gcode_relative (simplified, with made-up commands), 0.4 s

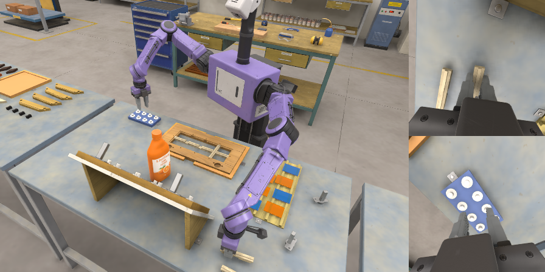R 438 -348 107, 0 0 -100, 100 -1 0, 35. L 594 539 27, 0 0 -100, -85 -52 0, 15. Base. Camera 968 816 865, -51 -60 -61, -78 62 4

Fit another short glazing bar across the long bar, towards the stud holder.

T2 G91 G1 X-47.6 Y-54.7 Z29.9 A0.0 B0.0 C0.0 S0.3
